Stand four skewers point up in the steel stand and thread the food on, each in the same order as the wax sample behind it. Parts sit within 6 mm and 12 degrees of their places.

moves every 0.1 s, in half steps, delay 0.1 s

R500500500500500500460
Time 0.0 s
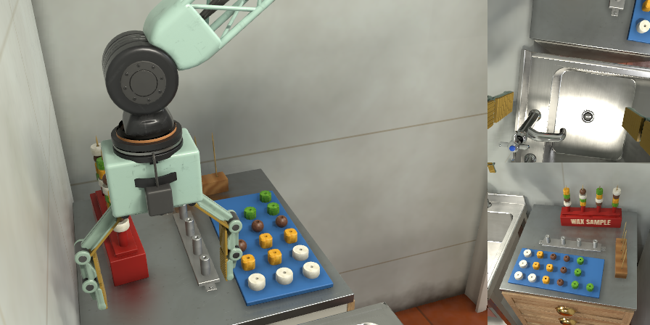C528 R462636402500600500595500530176e559490430

R501502507500498500460
R502502520500496500460
R502504544500490500460
R502508568500482500460
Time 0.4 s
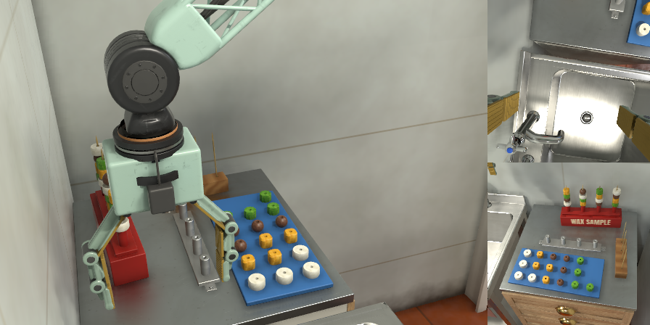C528 R462636404500600500595500532155e559490431

R502510589500476500460
R506512605500474500460
R507512612500472500460
R507514612500472500460
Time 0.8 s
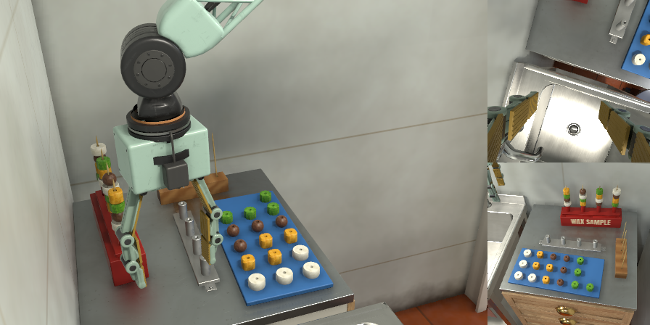C528 R463639424499600499588501548101e559488441

R504512612501472499470
R505512614501472499500
R505508614503472500500
R508508614503472500500
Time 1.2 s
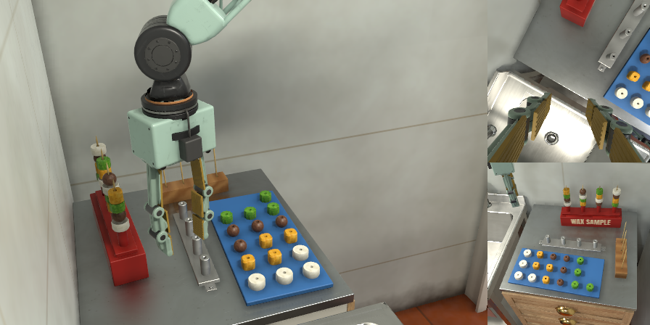C528 R463641448500600498575501566064e558487454

R507504612503472500500
R504504615503472500500
R504500615504472499500
R505500614504472499500
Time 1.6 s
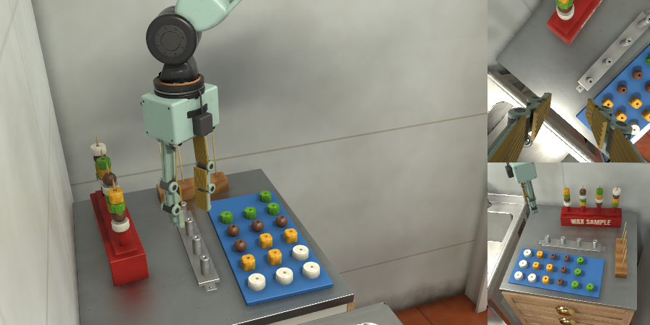C528 R465642472500600498560502580064e559486467

R505498614503472500500
R505498614503472500500
R507498612503472500500
R506500611503472500500
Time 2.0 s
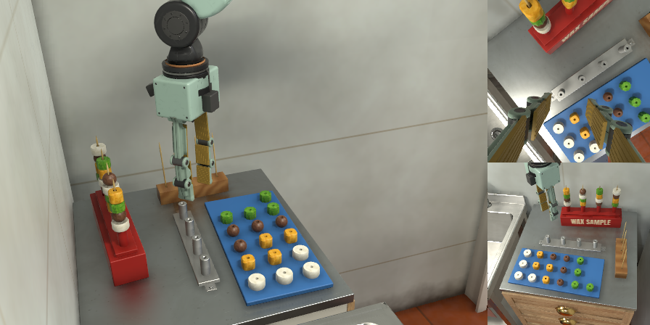C528 R465642496500600498541501591064e559487480

R505500614503472500500
R505500614503472500500
R505500614503472500500
R505498614503472500500
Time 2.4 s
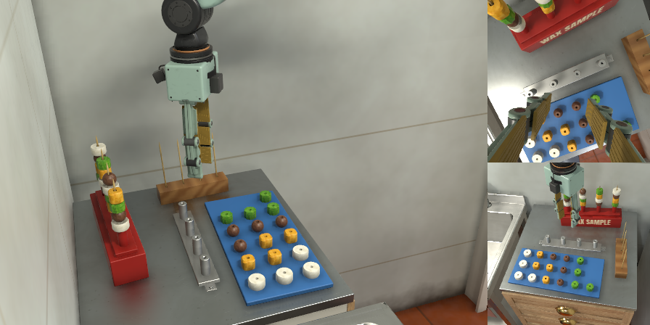C528 R466642519500600498521502598064e559489493

R507500615503472500500
R505500614504472502500
R505500614504472502500
R505498614503472500500
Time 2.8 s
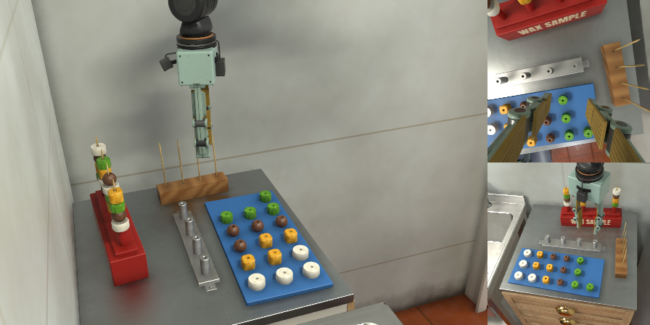C528 R467642543500600498500502600064e560493506

R505500614503472500500
R505500614503472500500
R506498605504474502500
R503500596504476502500
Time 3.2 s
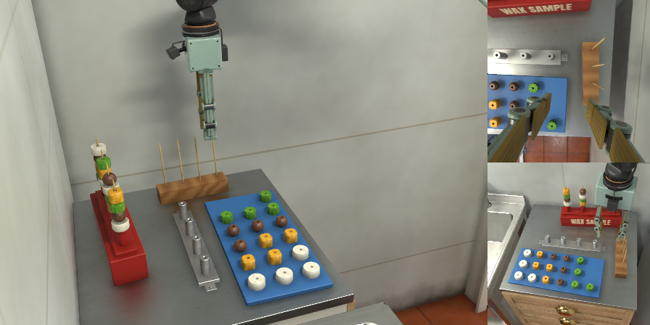C528 R468641567501600498479502598064e560500519

R502500574504480502500
R502500550503488500500
R500502524503494500500
R500500508
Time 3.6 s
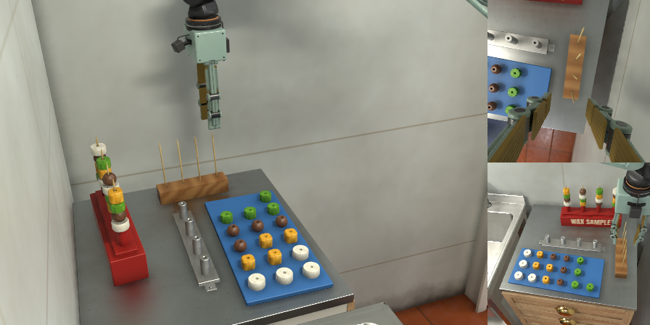C528 R468641581501600498467502594064e560505528

hold
hold
R500502500501500501472
R499514501500500500500
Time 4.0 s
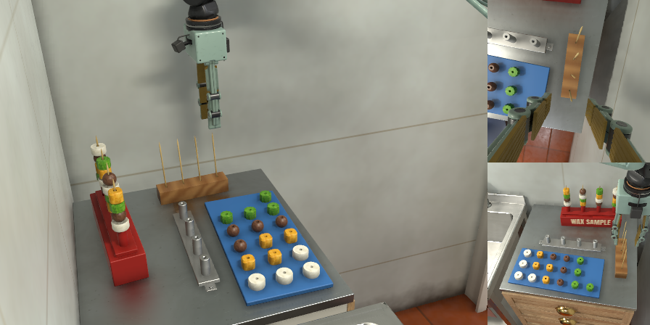C528 R468641582500600500466500594064e560505529

R500530506500500497461
R498562510500500494500
R500586508499498496500
R501598504
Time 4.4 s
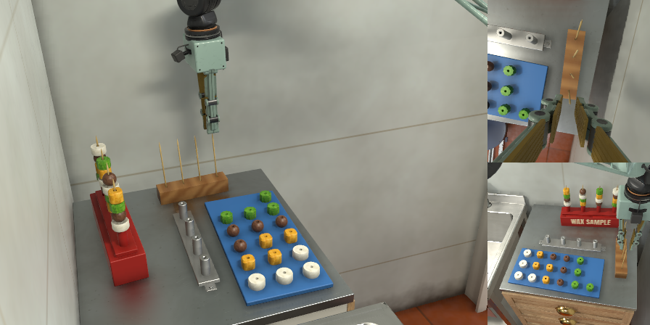C528 R468650583503600499466502594024e557509530

R504594502500500500500
R504568499
R501544499
R501516499
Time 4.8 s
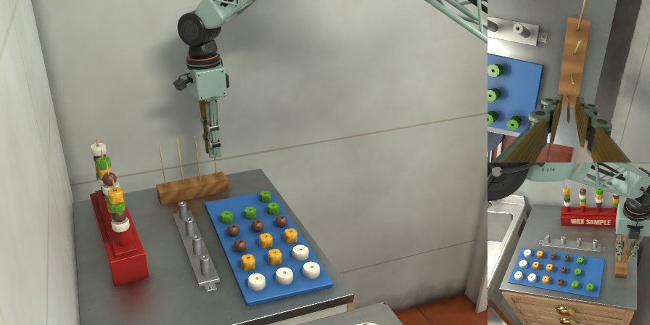C528 R469667584504600499466503594024e552519534

R500504500
hold
R500500500500500500476
hold
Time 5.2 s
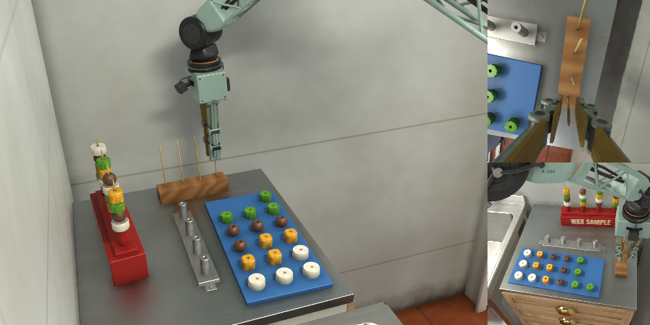C528 R469669583503600499466502594024e551520534

hold
hold
hold
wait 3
R500486500
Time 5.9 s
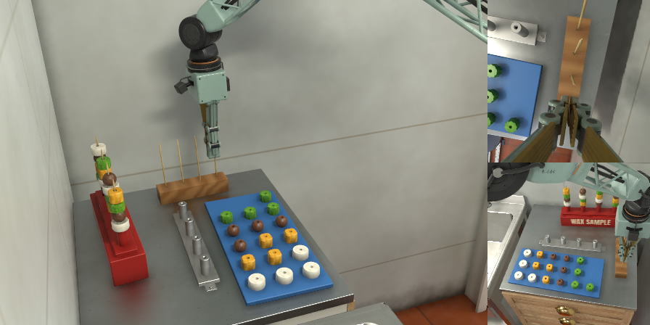C528 R469669583503600499466502594002e551520534

R500470500
R499442499
R496424493
R496420474
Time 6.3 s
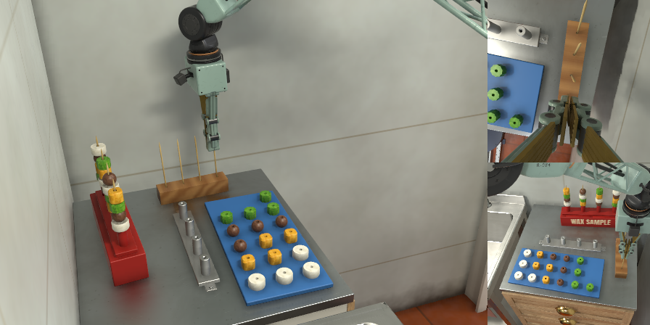C528 R469660583503600499466502594002e553516533

R497434449
R496462420501500499500
R497484401501502499500
R496498394500502500500
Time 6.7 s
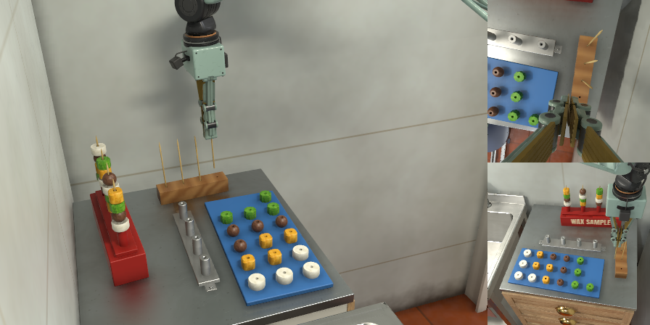C528 R468649571502600500466501594002e557506525

R497500392
R500500392
R498500394497502500500
R498500394
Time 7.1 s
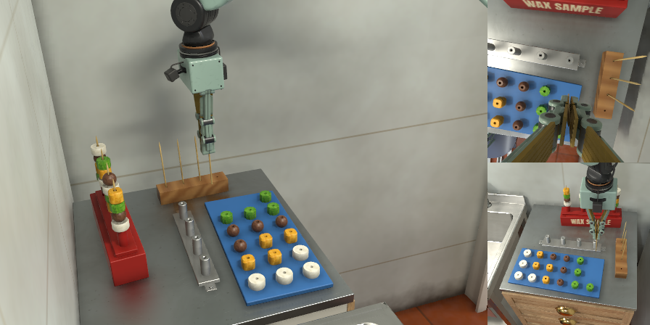C528 R468649548502600501467500594002e557499512

R497500392
R496500394497500500500
R497500395
R498500394497502500500
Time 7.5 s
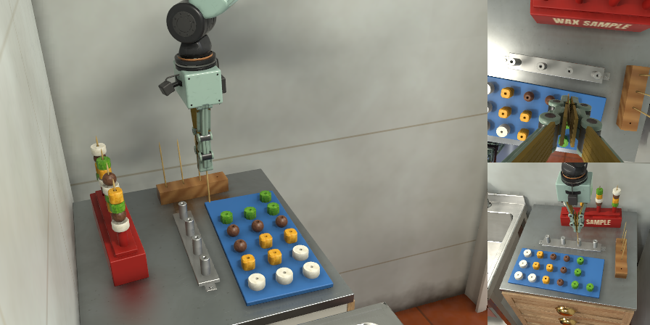C528 R468649526501600501468499595002e557494499

R498500394
R498500394499502501500
R497502395
R498500399
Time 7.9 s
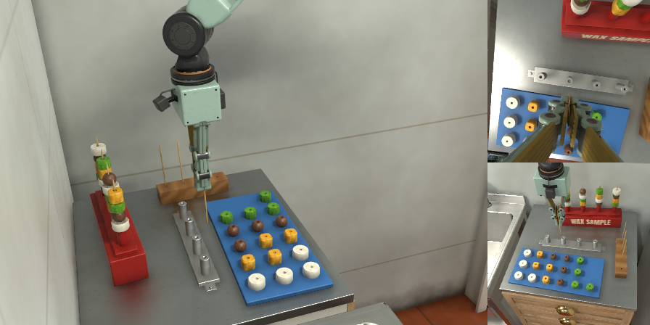C528 R468649503501600502469499595002e557490486

R498500408496500501500
R499500433
R499500457
R500500482
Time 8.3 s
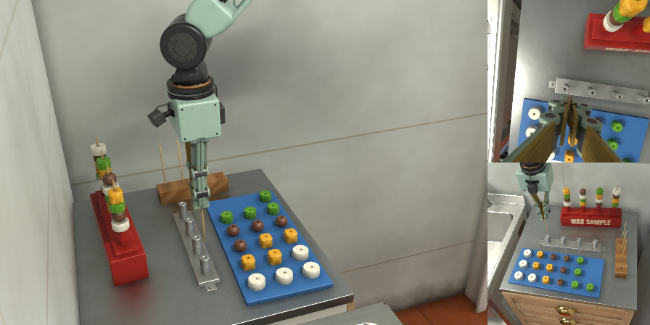C528 R467649486500600501469499595002e557488476

hold
hold
R499500501
hold
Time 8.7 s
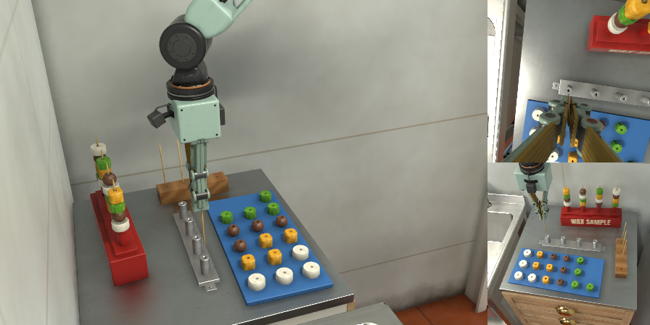C528 R468649485500600500469500595002e557488475

hold
R500510500
R500522500500502503500
R500532500
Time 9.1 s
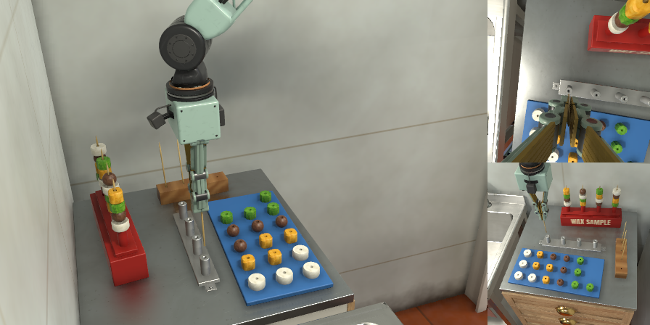C528 R467651485500600500469500595002e557489475

R501532501
R500528500
R500526500
R500528500
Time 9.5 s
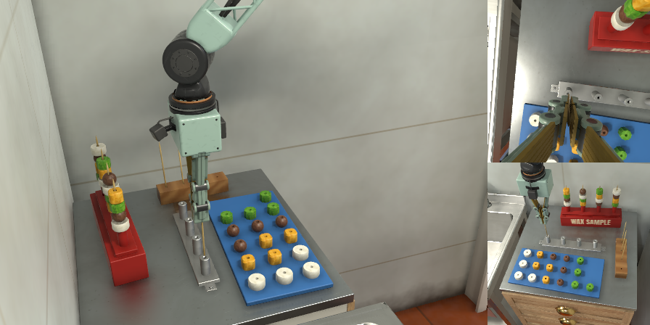C528 R467657485499600500470500595002e554491476

R500532500
R500540500
R500544500
R500538500
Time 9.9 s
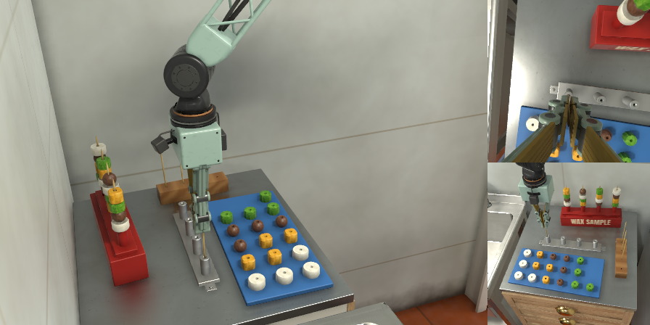C528 R467664485499600500470500595002e551495476

R500524500501500501520
hold
R500502500
hold
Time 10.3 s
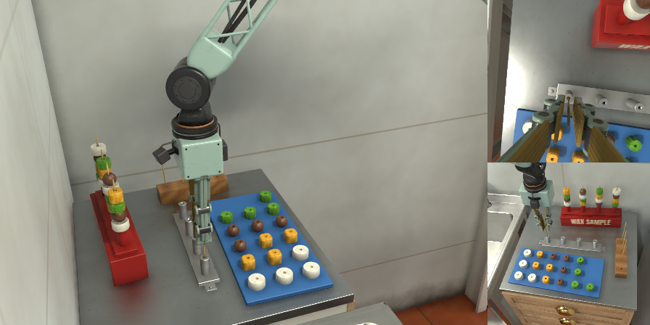C528 R467669485499600500470499595023e548498476

hold
hold
R511492503
R524480508
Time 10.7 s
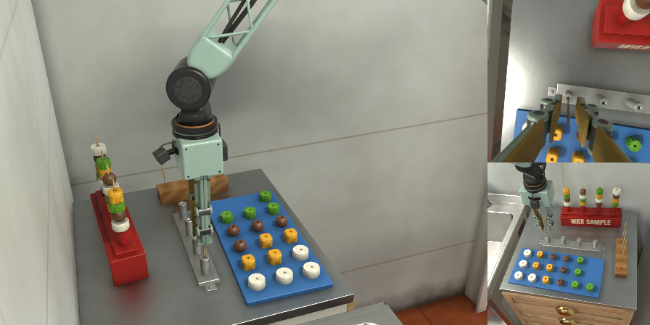C528 R467669485499600500470499595026e548498476

R540464518
R548454529
R534458553499498499500
R510466577499498496500
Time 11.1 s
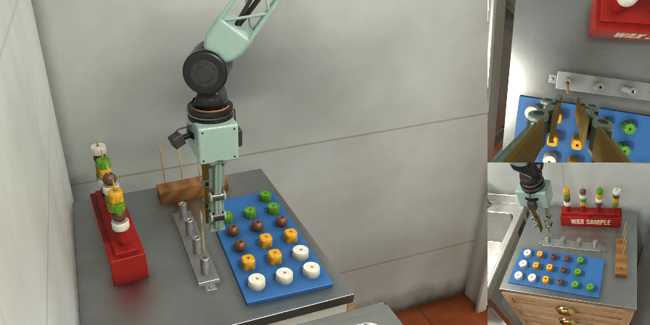C528 R476661490497600500470499595026e555490478

R487476596
R478480604499498496500
R474480609499498496500
R474482609502498496500
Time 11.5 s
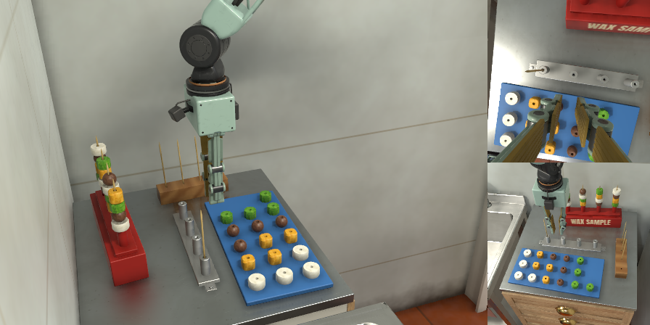C528 R473655510500600499468501595026e558490489

R476482608
R476480608501498499500
R476480608501498499500
R476482608
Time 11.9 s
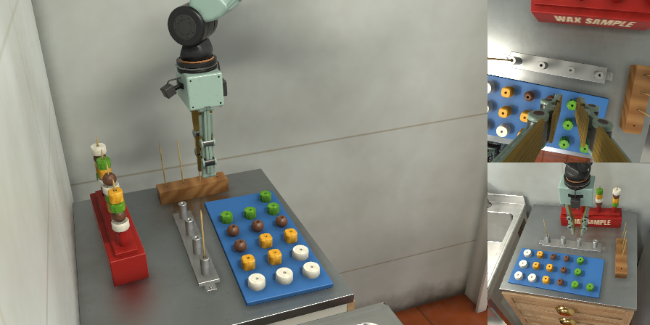C528 R468651532502600498467503594026e556496501

R475482606504498499500
R476484608504498499504
R474490609
R475494606
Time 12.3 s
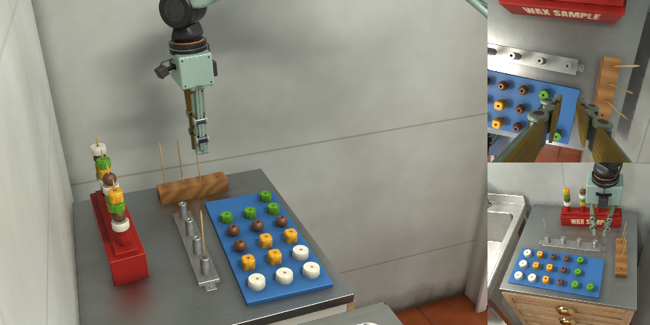C528 R462647555504600498466503594029e554503513

R475496603
R478500595
R484502571
R488502546
